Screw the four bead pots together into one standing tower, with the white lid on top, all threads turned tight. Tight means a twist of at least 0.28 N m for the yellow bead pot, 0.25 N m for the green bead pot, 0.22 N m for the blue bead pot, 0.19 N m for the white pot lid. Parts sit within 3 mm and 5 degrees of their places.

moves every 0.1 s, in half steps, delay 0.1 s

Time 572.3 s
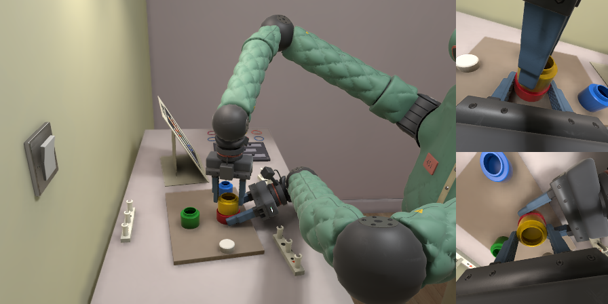C524 R503634467499600500596500472055e543540581 L501644467408538486485500599061e556585356

R502500500500612498500
R502500498500614498500
R502500500500614500500e512464464
R502500500500614500500
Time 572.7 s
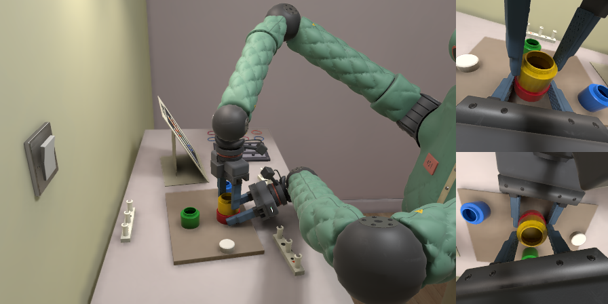C524 R503634467500600500544500410055e547531576 L501644467408538486485500599061e556585356

R502500498500614500500e517460457
R502500498500614500500
R502500498500614500500e521460449
R502500498500614500500
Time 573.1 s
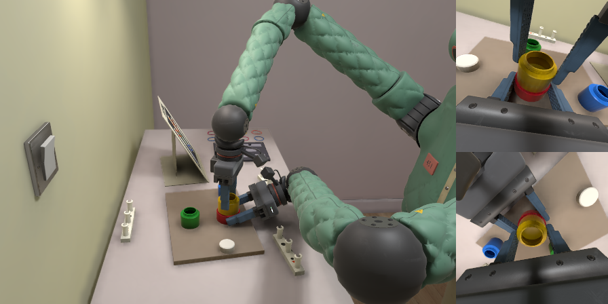C524 R503635467500600500464500407055e552520568 L501644467408538486485500599061e556585356

R502500498500612500500
R502500498500596500500e501492476
R502500498500574500500e480524508
R502500500500542500500e474532517
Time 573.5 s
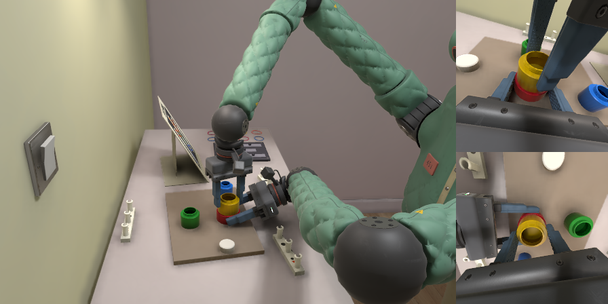C524 R504635467500600500409500459055e558512560 L501644467408537486485500599061e556585356

hold
hold
hold
R502500498500498500510
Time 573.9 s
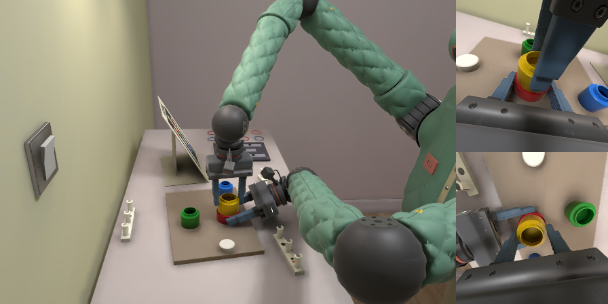C524 R503635467500600500403500477055e556514563 L501644467408538486485500599061e556585356

hold
hold
hold
R502496500500476500500e470544526
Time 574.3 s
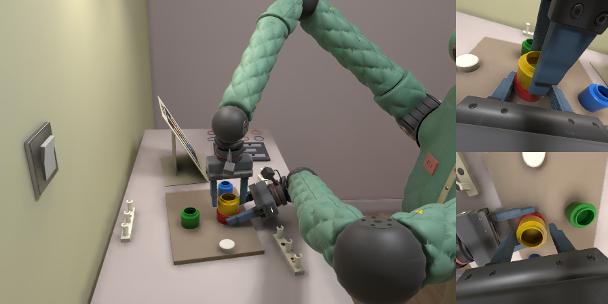C524 R503635467500600500403500476065e556514563 L501644467408538486485500599061e556585356

R502496502500434500500e454574552
R501498504498402500500
R502498502498390500500
R502496500500384502500
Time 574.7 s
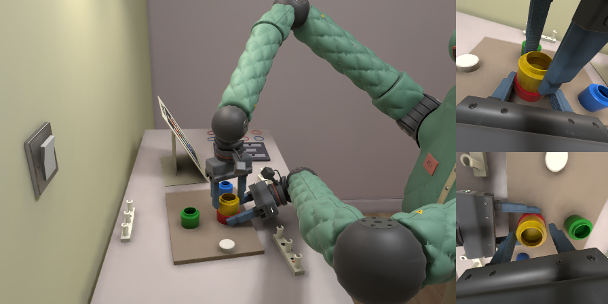C524 R503635467501600500420501440065e550524571 L501644467408538486485500599061e556585356

R502496500500384502500e470558524
R502496500500386500500
R502496498500388500500
R502498500500388500500e476554517
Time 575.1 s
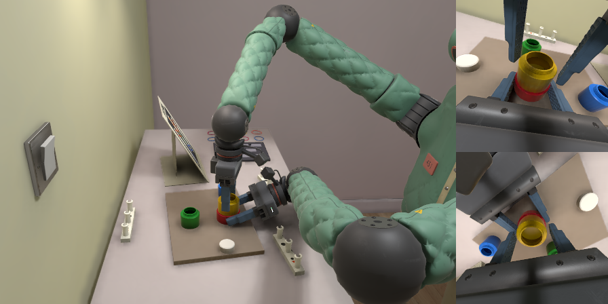C524 R504635467500600500492500400065e545534578 L501644467408538486485500599061e556585356

R502498500500384500500
R502498500500404500500
R502498500498450500500
hold
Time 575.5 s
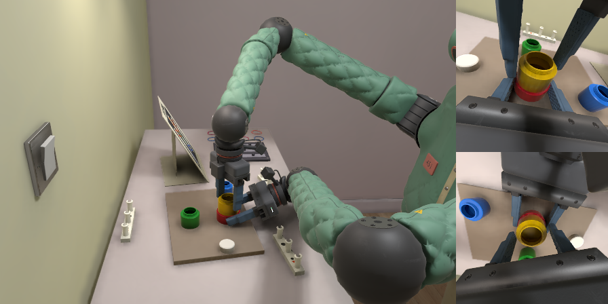C524 R503635467500600501564500423065e542543582 L501644467408538486485500599061e556585356

R502496500500498500500
R502496500500500500487
hold
hold
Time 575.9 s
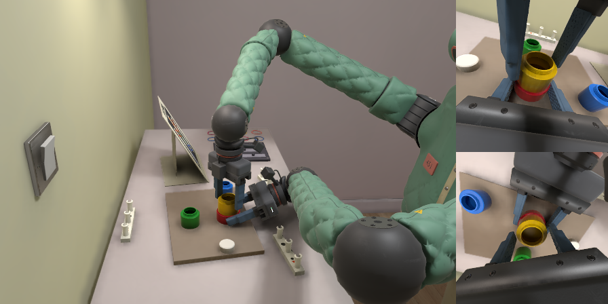C524 R504635467501600500569500427065e542544583 L501644467408538486485500599061e556585356

hold
hold
hold
R502498500500516500496
R502498500500546500500e500488482
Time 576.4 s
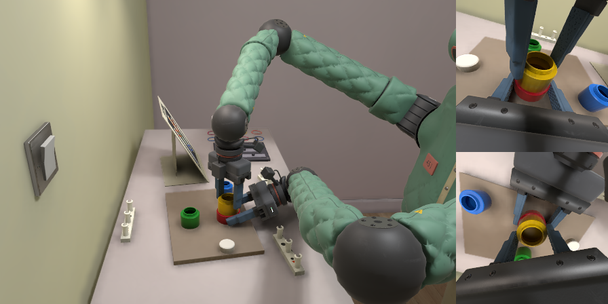C524 R504635467501600500568500426055e542544583 L501644467408538486485500599061e556585356

R502498500502570500500
R502498498502580500500
R502498500500584500500
R502500500500582500500e505478477
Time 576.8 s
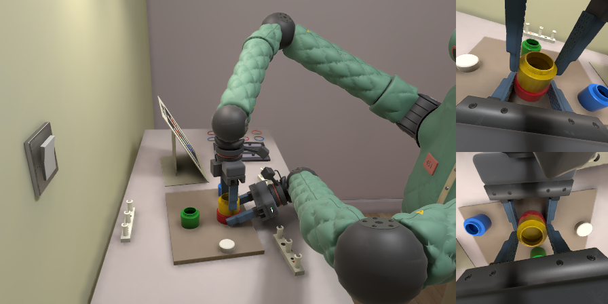C524 R504635467500600500525500403055e543539580 L502644467408538487485499599061e556585355

R502500500500582500500
R502498498500578500500
R502498498500560500500
R502498498500534500500
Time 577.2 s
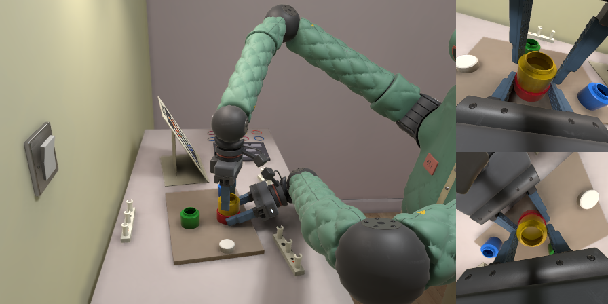C524 R504635467500600500472500404056e546533577 L502644467408537488487500599061e557585355

hold
hold
R502498498500504500515
hold
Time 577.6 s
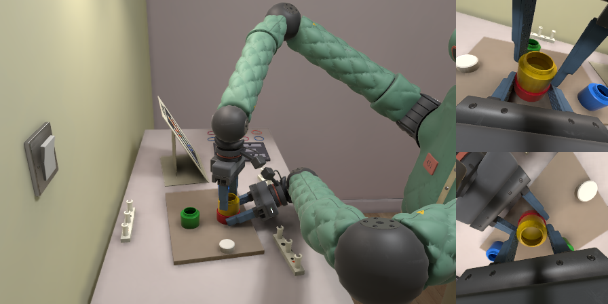C524 R503635467500600500464500407055e547531576 L502644467408537487486500599061e557585355

hold
hold
R502496502498498500500
R502488502498480500500
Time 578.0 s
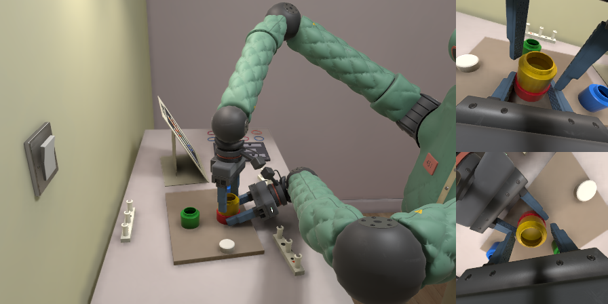C524 R504635467500600500463500407070e547531576 L501644467408537486485500599061e556585356

R502478500500458500500
R498468500500430500500e488526508
R492462498500408502500e485532511
R473468494500396502500e474548505
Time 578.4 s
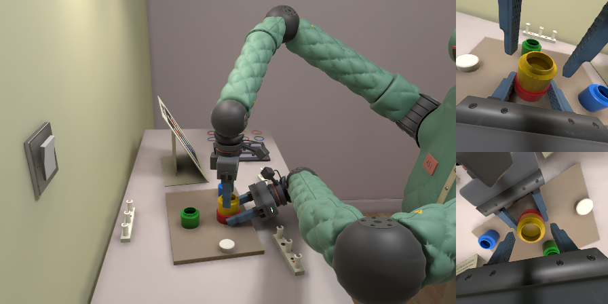C524 R503630467501600500500500400070e546533578 L501644467408537486485500599061e556585356

R453482488500392500500e465560491
R432496481500392500500e458568475
R421498477500396500500e459568465
R427498478500400500500e463562463
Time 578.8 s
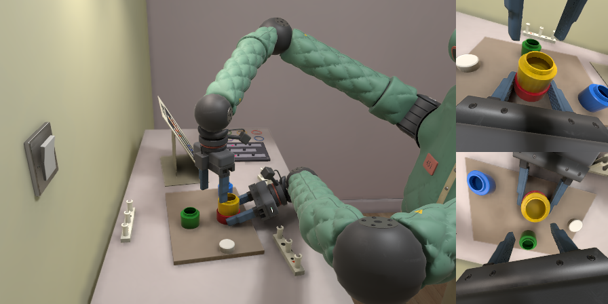C524 R492627464500600500570500428070e541543578 L501644467408537486485500599061e556585356

R436500482500396500500e466560466
R458510487500396502500e472558478
R477522493500394502500e476558487
R492524498500408502500e481552494
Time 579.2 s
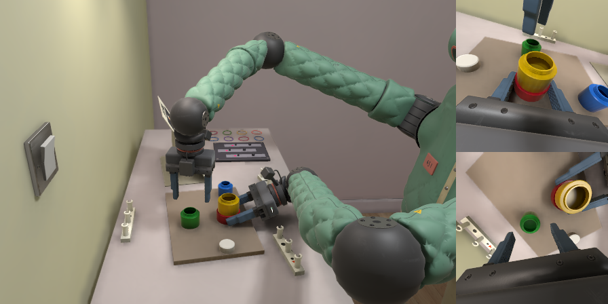C524 R480629460500600501600500495070e535553573 L501644467408537486485500599061e556585356

R498518502500430500500e487538495
R502510500500458500500
hold
hold
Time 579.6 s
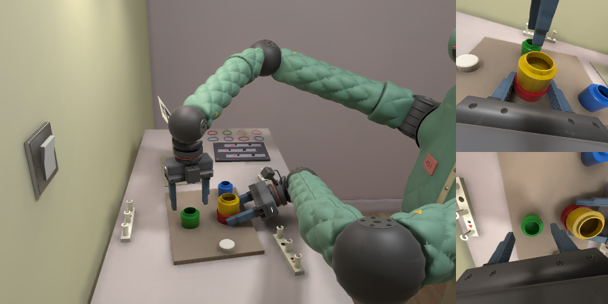C524 R479633460500600501592500538070e533559573 L501644467408537486485500599061e556585356

hold
hold
hold
R502498502
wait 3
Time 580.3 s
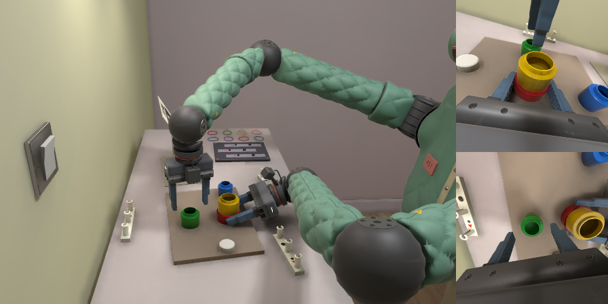C524 R479633460500600501593500538070e533559573 L501644467408537486485500599061e556585356

R502510502
R502524502
R502534500
R502534500
R502526500
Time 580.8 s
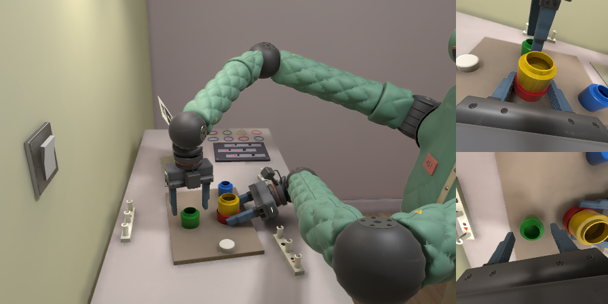C524 R479638460500600501593500538070e532562573 L501644467408537486485500599061e556585356

R502516500
R502504500
hold
R502496500498498500475
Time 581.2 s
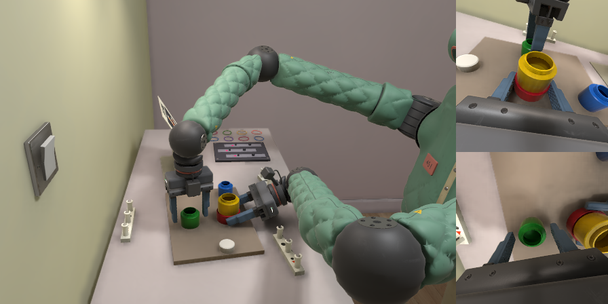C524 R479642460500600501593500538070e532564573 L501644467408537486485500599061e556585356

hold
R502498502500500500500
hold
hold
